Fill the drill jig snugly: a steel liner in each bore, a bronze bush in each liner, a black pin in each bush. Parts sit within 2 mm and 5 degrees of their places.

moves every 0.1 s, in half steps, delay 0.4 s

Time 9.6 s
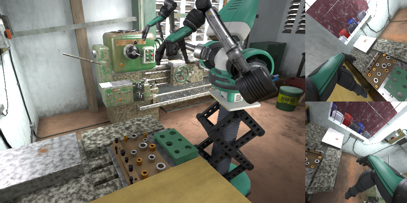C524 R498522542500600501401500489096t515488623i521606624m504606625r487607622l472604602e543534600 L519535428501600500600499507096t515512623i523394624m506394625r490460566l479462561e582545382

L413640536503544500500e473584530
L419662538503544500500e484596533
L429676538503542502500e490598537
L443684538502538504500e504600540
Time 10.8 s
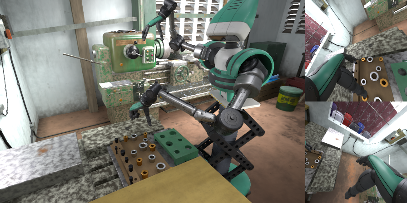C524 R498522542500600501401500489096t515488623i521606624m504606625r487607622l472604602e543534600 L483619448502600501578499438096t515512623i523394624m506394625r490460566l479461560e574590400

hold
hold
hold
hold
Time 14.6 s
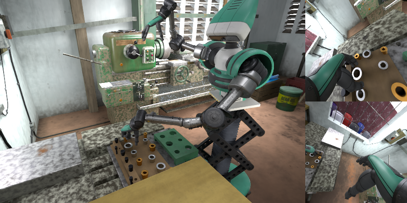C524 R498522542500600501401500489096t515488623i521606624m504606625r487607622l472604602e543534600 L467651451500600500568500427057t515489624i523417626m506417625r490460566l478461560e566597418

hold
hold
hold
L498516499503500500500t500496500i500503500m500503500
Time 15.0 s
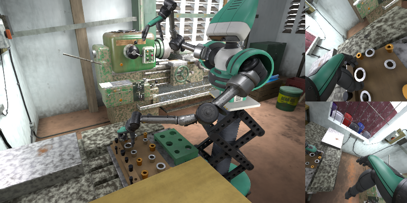C524 R498522542500600501401500489096t515488623i521606624m504606625r487607622l472604602e543534600 L463653451500600500567500426057t515489624i523417626m506417625r490460566l478461560e560594423

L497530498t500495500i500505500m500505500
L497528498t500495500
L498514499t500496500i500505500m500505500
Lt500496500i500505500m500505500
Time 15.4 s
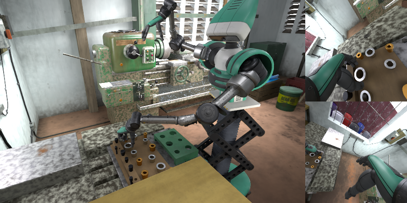C524 R498522542500600501401500489096t515488623i521606624m504606625r487607622l472604602e543534600 L463653451499600499567500426057t515489624i523417626m506417625r490460566l478461560e560594423

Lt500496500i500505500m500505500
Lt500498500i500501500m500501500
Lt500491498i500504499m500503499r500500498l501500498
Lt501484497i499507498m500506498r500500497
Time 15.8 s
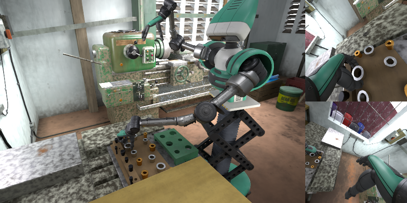C524 R498522542500600501401500489096t515488623i521606624m504606625r487607622l472604602e543534600 L463658451500600501567501426046t515484625i523423626m506423625r490460566l478461560e559594426

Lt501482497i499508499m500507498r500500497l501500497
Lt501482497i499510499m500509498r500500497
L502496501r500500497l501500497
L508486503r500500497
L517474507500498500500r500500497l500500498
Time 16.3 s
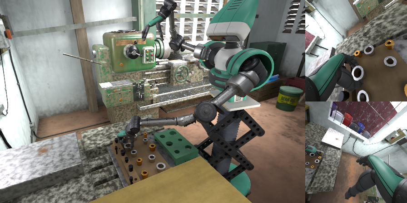C524 R498522542500600501401500489096t515488623i521606624m504606625r487607622l472604602e543534600 L463658451500600501567501426043t515482624i524424625m506424625r490460564l479461558e559594426

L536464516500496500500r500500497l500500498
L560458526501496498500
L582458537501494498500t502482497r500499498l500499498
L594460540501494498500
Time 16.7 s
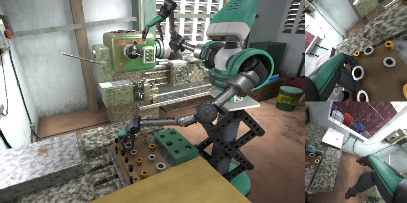C524 R498522542500600501401500489096t515488623i521606624m504606625r487607622l472604602e543534600 L463657451500600501567501426043t515482624i524424626m506425625r490460561l479461555e559594425

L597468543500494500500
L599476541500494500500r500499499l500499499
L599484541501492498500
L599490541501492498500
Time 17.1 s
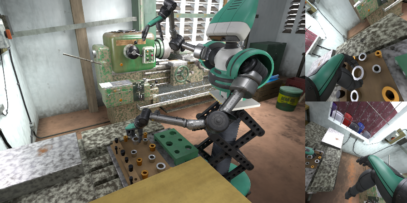C524 R498522542500600501401500489096t515488623i521606624m504606625r487607622l472604602e543534600 L476649456500600500570500428043t515482624i524425626m506425625r490460558l479460553e570600416

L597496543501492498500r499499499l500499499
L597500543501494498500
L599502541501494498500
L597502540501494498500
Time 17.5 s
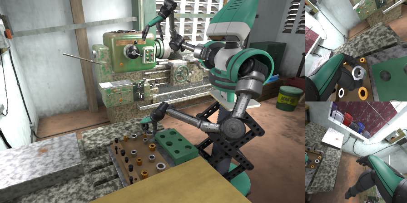C524 R498522542500600501401500489096t515488623i521606624m504606625r487607622l472604602e543534600 L496645464500600500573501432043t516482624i524424626m506425625r490459557l478459552e585605408

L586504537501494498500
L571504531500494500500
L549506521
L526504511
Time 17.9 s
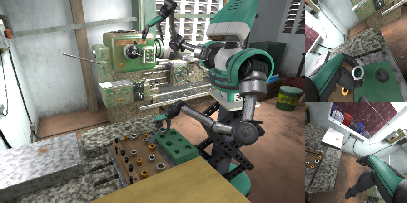C524 R498522542500600501401500489096t515488623i521606624m504606625r487607622l472604602e543534600 L515645472500600501577501436043t516482624i524424626m506425625r490458556l478458551e598607404

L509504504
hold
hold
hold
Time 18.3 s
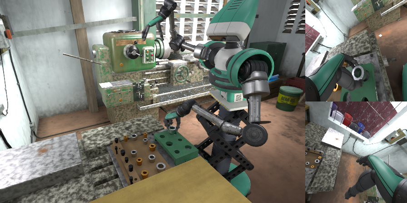C524 R498522542500600501401500489096t515488623i521606624m504606625r487607622l472604602e543534600 L528647478500600501579501439043t516482624i524424626m506425625r490458556l478458551e607609404

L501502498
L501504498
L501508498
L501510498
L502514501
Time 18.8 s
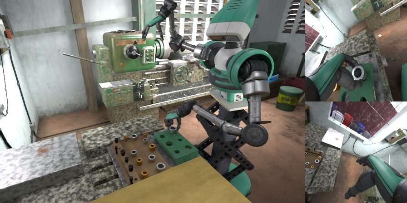C524 R498522542500600501401500489096t515488623i521606624m504606625r487607622l472604602e543534600 L528647478500600501579501438043t516482624i524424626m506425625r490458556l478458551e608609404

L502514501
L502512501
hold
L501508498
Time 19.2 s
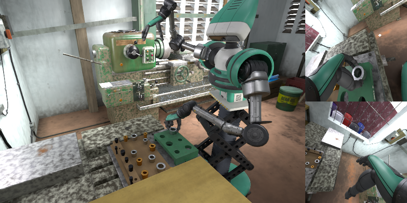C524 R498522542500600501401500489096t515488623i521606624m504606625r487607622l472604602e543534600 L529649478500600501579501438043t516482624i524424626m506425625r490458556l478458551e609609404

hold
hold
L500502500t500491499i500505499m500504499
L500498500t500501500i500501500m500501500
